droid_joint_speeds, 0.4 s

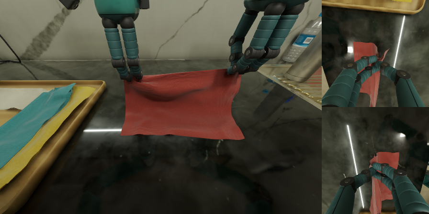R joints 93 61 -82 113 94 -80 -109, 409 -157 968, 2 -1 -100, -100 -1 -2, 0, tips 0 -6 144, 12 2 145, -12 1 146. L joints 108 45 -98 106 -78 67 80, 408 58 954, 1 -1 -100, 100 3 1, 0, tips 0 7 145, 12 -4 146, -12 4 145. Torso joints 489. Base. Head 0 42. Camera 192 0 1054, 74 0 -67, 0 -100 0

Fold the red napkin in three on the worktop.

[-0.03, 0.07, -0.07, 0.28, -0.13, 0.12, 0.18, 1.00, 0.000, 0.000, 0.000, 0.000, 0.000, 0.000, 0.000, 0.000, 0.000, -0.02, 0.03, -0.07, 0.24, -0.19, -0.11, 0.31, 1.00, 0.000, 0.000, 0.000, 0.000, 0.000, 0.000, 0.000, 0.000, 0.000, 0.000, 0.000, 0.000, 0.000, 0.00, 0.00]
